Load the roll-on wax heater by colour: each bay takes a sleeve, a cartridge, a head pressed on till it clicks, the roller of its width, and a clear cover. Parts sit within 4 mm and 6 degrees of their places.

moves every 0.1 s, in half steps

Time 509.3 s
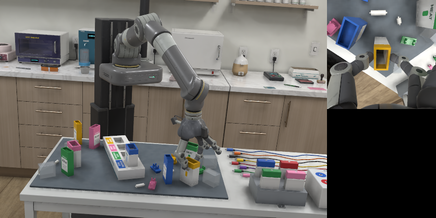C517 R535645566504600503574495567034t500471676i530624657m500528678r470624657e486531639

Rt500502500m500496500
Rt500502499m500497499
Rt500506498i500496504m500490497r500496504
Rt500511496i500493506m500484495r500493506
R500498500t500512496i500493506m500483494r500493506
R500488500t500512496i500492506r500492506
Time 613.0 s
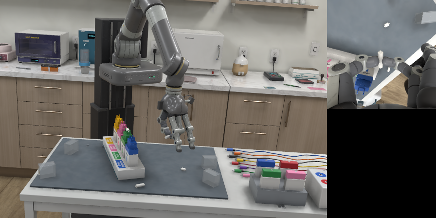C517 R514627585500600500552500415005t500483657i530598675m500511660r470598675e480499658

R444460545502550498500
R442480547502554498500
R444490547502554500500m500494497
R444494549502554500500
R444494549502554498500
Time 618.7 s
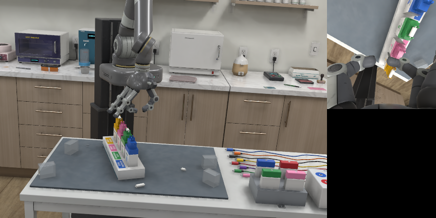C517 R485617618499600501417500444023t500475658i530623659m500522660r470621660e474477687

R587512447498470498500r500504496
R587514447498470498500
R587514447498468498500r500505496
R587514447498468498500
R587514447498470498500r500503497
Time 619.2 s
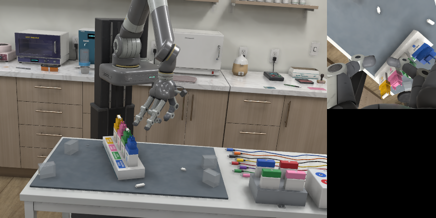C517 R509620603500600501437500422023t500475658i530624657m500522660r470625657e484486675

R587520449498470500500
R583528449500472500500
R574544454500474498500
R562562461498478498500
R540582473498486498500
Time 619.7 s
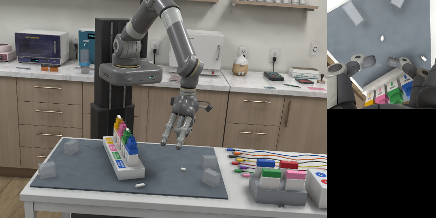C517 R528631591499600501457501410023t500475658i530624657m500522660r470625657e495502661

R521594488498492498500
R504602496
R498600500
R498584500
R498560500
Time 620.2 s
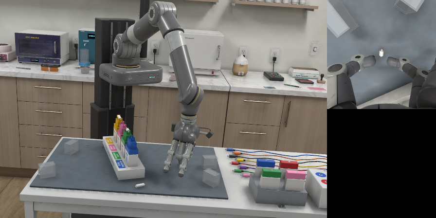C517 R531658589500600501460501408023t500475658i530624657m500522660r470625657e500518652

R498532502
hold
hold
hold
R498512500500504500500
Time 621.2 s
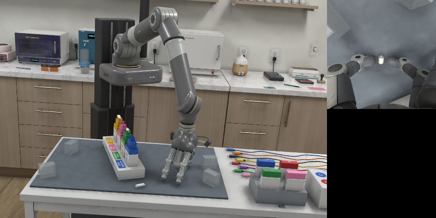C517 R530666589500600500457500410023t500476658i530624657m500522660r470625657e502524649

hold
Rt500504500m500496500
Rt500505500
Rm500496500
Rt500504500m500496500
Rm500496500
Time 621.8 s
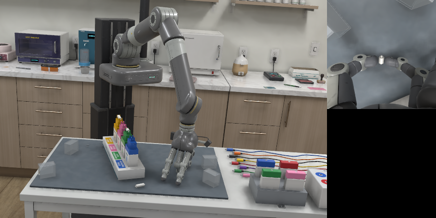C517 R531666589500600500457500410014t500480658i530624657m500518660r470625657e502524649

Rt500503500m500496500
Rt500503500m500496500
Rt500504500m500496500
Rt500504500m500496500
Rt500500499m500499499r500499501
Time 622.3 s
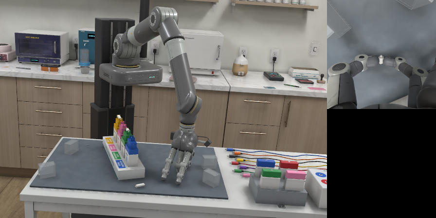C517 R531666589500600500457500410007t500483658i530624657m500513660r470625657e502524650

Rt500501498i500495504m500496497r500495505
Rt500502498i500493506m500495497r500493506
R500500500i500492506m500494497r500493506
R500490500t500503499i500492506m500495498r500492506
R500476502i500492506r500492506
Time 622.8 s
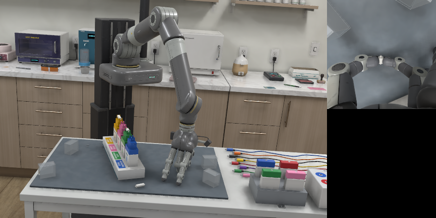C517 R530665589500600499457500410006t500483657i530617663m500512659r470618663e502523650

R500454500i500492505r500492506
R500434500i500492505m500495498r500492505
R500412500t500503499i500492505r500492505
R498400500i500492505r500492505e476442526
R490398499502504498500t500504499i500492505r500492505e470442528
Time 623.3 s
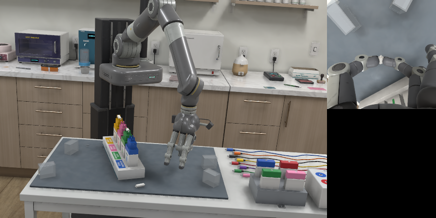C517 R531645589500600499457499410006t500483658i530605671m500512660r470606671e498510656

R478402496500510496500i500491504r500493504e467442531
R457412490497518494500i500493504r500496502
R435424486495528490500
R417442481491534485500i500497501m500494497r500498500
R406456478489538485500
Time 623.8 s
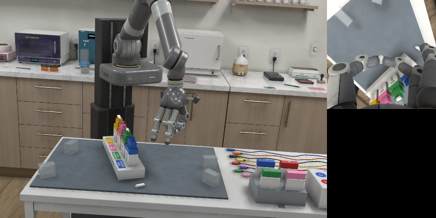C517 R517623586508599493439500421005t500484658i530596676m500512660r470599675e485494665

R403464480487540485500r500497501
R403470482485542485500r500497501
R401476482483542487500
R403484480483542489500
R411510480483540491500
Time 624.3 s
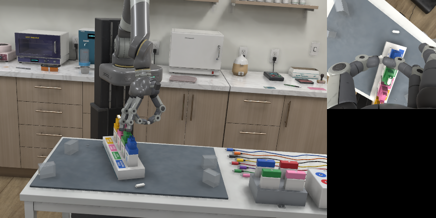C517 R492615581515596476415500448005t500484658i530594676m500512660r470595676e470484673

R421536483485534493500
R451552490490522497500
R480552494494510499500
R496534500
hold
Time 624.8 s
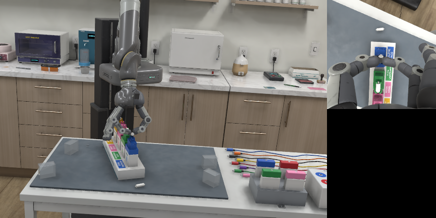C517 R478626577513592463405500468004t500484658i530594676m500512660r470595676e465487668

hold
hold
R502506504502500500500
R499510508
R497508508502500502500
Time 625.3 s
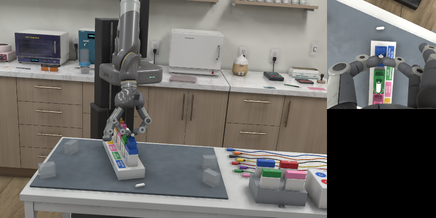C517 R478627579513592464405500468004t500484658i530594676m500512660r470595676e465487667

R498506504504500502500
R502504500514500503500
R502502498525500508500
R503502494531500513500
R502504496533500513500
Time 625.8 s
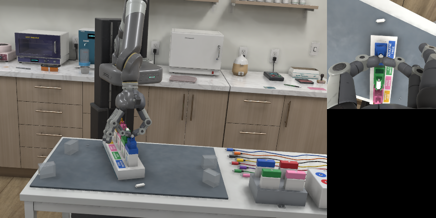C517 R477628579508597477405500468004t500484658i530594676m500511660r470595676e474492664

R500504496533500513500
R500504496531500511500
R502506498519500508500
R500506500
hold
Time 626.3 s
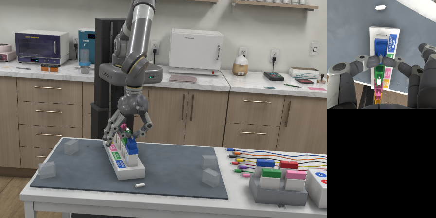C517 R478629579499600501405499468004t500484658i530594676m500511659r470595676e481500657

R500502502
hold
hold
R500500500m500496499
R500498500t500501500m500499500
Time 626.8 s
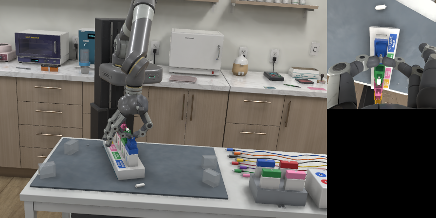C517 R478629579499600501405499468004t500484658i530594676m500511660r470595676e481500657

Rt500499500m500501500
R500494502t500497500m500502500
R500480500t500496500m500504500
R500466496500498500500t500495500m500505500
R508464481500496500500t500488500i500514493m500513500r500514493
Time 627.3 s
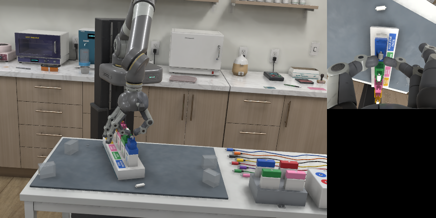C517 R478625578499600500405499468011t500481658i530594676m500515660r470595676e480499658

R517476461500494502500t500482501i500520489m500519500r500520489
R523514448500492504500t500485500m500517500r500517490
R523554446498490504500i500518488r500516489
R521572446498490504500r500512491
R521574448498492502500i500509493r500510492
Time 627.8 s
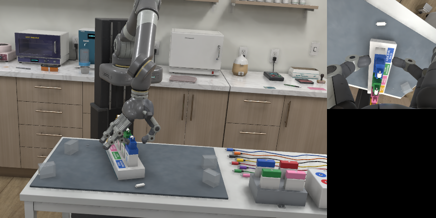C517 R483632565496600500408496460046t500464658i530621661m500534660r470619662e484511650

R522576452496492502500
R520578456496492502500i500502498
R518580459496492502500
R513580463496494502500
R508570475496496502500i500503497
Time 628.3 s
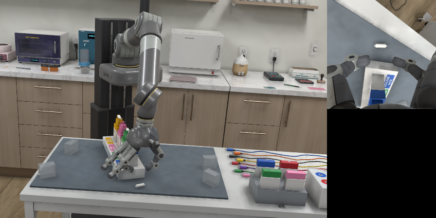C517 R488651554494600499411494454048t500463658i530622659m500534660r470624657e487533639

R503552488
R500528496
hold
R500500500
hold
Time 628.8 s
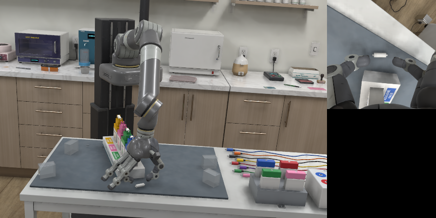C517 R488660552494600497412493453048t500463658i530622659m500534660r470624657e487539637

R500502502
R500512502
R500522500
R500524500
R500520500
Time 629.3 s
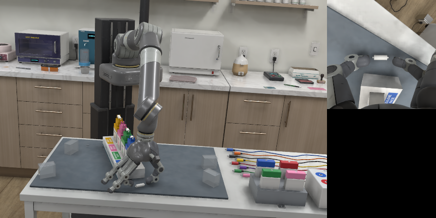C517 R488664552494600497412493453048t500463658i530622659m500534660r470624657e487541636

hold
hold
hold
Rt500504500i500502498m500496500
Rm500495500
Rt500504500
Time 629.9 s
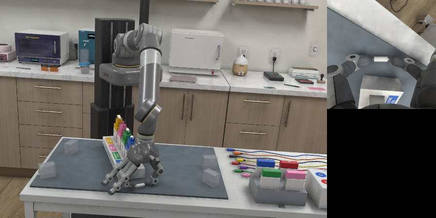C517 R489665552494600497412493453042t500466658i530621660m500531660r470624657e487542636

Rt500504500i500503497m500495500
Rt500506500m500495500
Rm500495500
Rt500504500m500495500
Rt500499500m500499500
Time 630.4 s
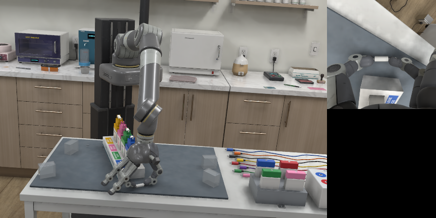C517 R488665552494600497412493453032t500470658i530621661m500526660r470624657e487542636

R500502500t500500499i500501499m500497499r500495504
Ri500498502r500493506
Rt500503499i500496503m500496499r500492506
R500496500i500496503r500492506
R500492500r500492506
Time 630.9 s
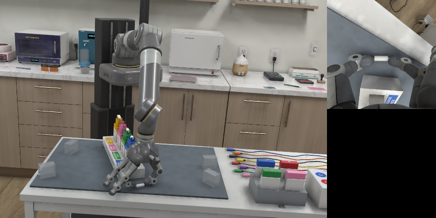C517 R488665552494600497412493453031t500471658i530616664m500525660r470615664e487542636

R502492500i500495503m500496499
R508494501i500495504r500493504
R522496498t500503499i500495504r500494504
R536498497i500495503
R544500498i500501499
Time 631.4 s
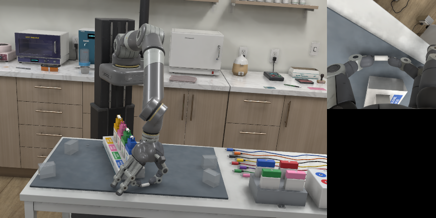C517 R494664551494600497412493453031t500471658i530609670m500525660r470607670e489542637

R546500498
R546500498i500499500
R548500498
R548500498
R544500500i500496502m500495498r500499500
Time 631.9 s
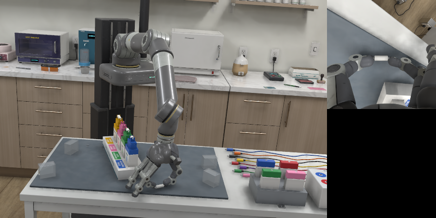C517 R508664551494600497412493453031t500471658i530608670m500525660r470606671e495547638

R526504498
R508510499
R498508500
hold
hold
Rt500502500m500496499
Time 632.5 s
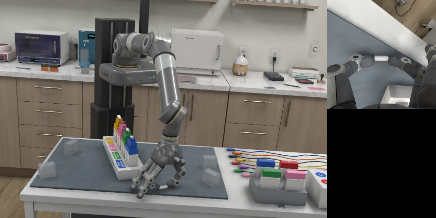C517 R510665551494600497412493453031t500471658i530605671m500525660r470605671e496549638

R498500500t500501500m500499500
R500498500t500499500m500501500
R500494500t500498500m500502500
R500480500500494500500t500496500m500504500
R500468500500488500500t500495500i500507496m500507500r500507496
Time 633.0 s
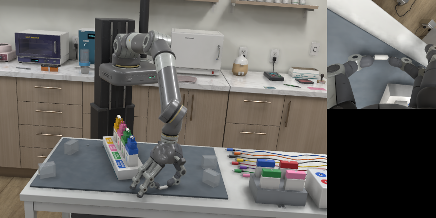C517 R510663550494600497413493452034t500469658i530605671m500527661r470605671e496548638

R498472500500474498500i500512492r500512492
R500480500502460498500i500515490r500513491
R500490500502452498500i500512491r500512491
R500496500502448498500i500508494r500508494
R500500500502448498500i500504496r500506495
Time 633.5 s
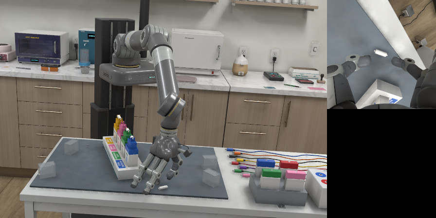C517 R510658550497600496437495422044t500466658i530622660m500532661r470621660e493542638

R500502500502446498500
R500500500502446498500r500502498
R500500498502448500500i500502499
R502500498502448500500r500501499
R500502500502448498500
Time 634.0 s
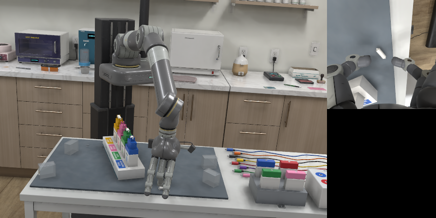C517 R510658550499600497484497401044t500465658i530625657m500533661r470624657e488543636

R498502500502446498500
R500500500502446500500
R502502500502448500500
R502504500502450500500
R500508498502460502500
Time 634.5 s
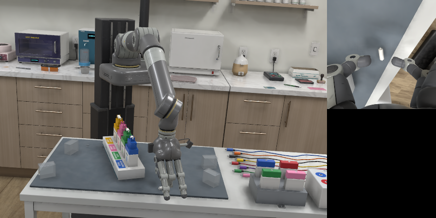C517 R510659550501600499535499406044t500465658i530625657m500533661r470624657e484544635

R500512500502474502500
R500510500500486500500
hold
hold
hold
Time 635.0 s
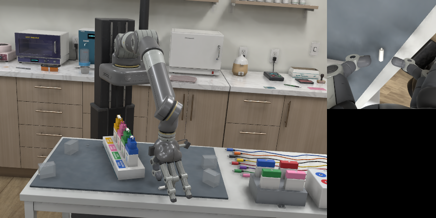C517 R510661550500600500547500412044t500465658i530625657m500533661r470624657e484546634

R502514500t500506500m500495499
R500526500
R500526502t500506500m500495500
R500518500t500501500m500499500r500500501
R500510500t500501499i500496504m500497499r500497503
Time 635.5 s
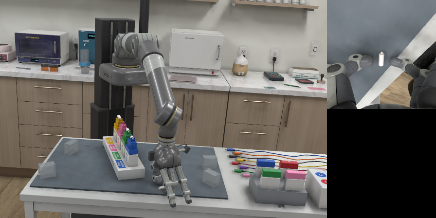C517 R510665550500600500547500412034t500471658i530625657m500528660r470625657e484550634

Rt500498500i500499500m500499500r500500501
Rt500500499i500497502m500496499r500497503
Rt500501500i500495504m500496499r500493506
Rt500502500i500493506m500495499
Rt500503500i500492506m500496499r500492506
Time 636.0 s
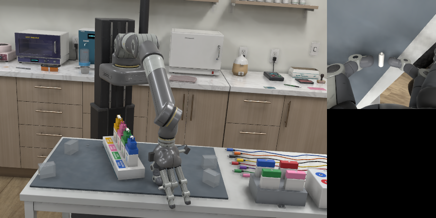C517 R510666550500600500547500412029t500471657i530619662m500523659r470619662e484551634

Rt500503500i500492506m500496499r500492506
Rt500504499i500492505m500497499r500492506
Ri500492505m500497499r500492505
Rt500503500i500492505m500497500r500493505
Rt500503500i500492505r500495503
